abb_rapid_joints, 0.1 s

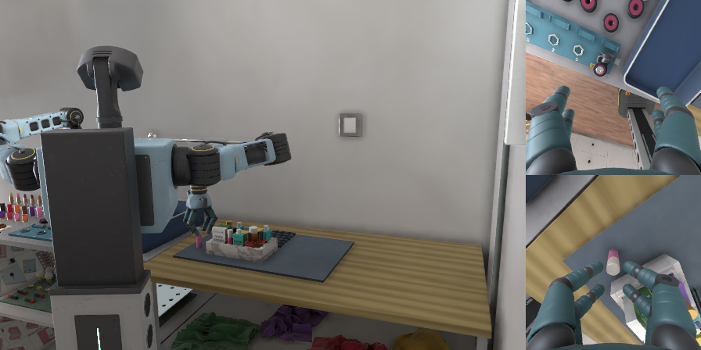R joints 96 51 -109 119 87 -76 126, 404 -170 80, 0 0 -100, 53 -85 0, 25, tips 19 -21 131, 19 21 131, -19 21 131, -19 -21 131. L joints 111 53 -99 89 -78 98 -54, 509 286 254, 0 0 -100, 0 -100 0, 112, tips 19 66 131, 19 -66 131, -19 -66 131, -19 66 131. Torso joints 659. Base. Camera -1180 -402 599, 98 1 -20, 0 -100 -2
T_ROB_R: MoveAbsJ [96.1,50.6,-109.1,118.5,86.6,-75.6,125.5], vmax, fine, tool0;
T_ROB_R: g_MoveTo 25.2;
T_ROB_R: Set_thumb [18.6,-20.7,131.3];
T_ROB_R: Set_index [18.6,20.7,131.3];
T_ROB_R: Set_middle [-18.6,21.3,130.9];
T_ROB_R: Set_ring [-18.6,-20.9,131.1];
T_ROB_L: MoveAbsJ [110.8,53.3,-99.3,89.3,-77.7,97.6,-54.2], vmax, fine, tool0;
T_ROB_L: g_MoveTo 111.7;
T_ROB_L: Set_thumb [18.6,66.1,131.0];
T_ROB_L: Set_index [18.6,-66.1,131.0];
T_ROB_L: Set_middle [-18.6,-66.1,131.0];
T_ROB_L: Set_ring [-18.6,66.1,131.0];
Set_torso [659.2];
Set_base [0.0,0.0,0.0];

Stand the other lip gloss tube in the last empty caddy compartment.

T_ROB_R: MoveAbsJ [95.7,50.6,-109.3,118.4,86.0,-75.2,125.6], vmax, fine, tool0;
T_ROB_R: g_MoveTo 14.8;
T_ROB_R: Set_thumb [18.6,-15.7,129.3];
T_ROB_R: Set_index [18.6,12.7,128.3];
T_ROB_R: Set_middle [-18.6,14.3,128.9];
T_ROB_R: Set_ring [-18.6,-12.9,129.1];
Set_base [0.0,-0.1,0.0];
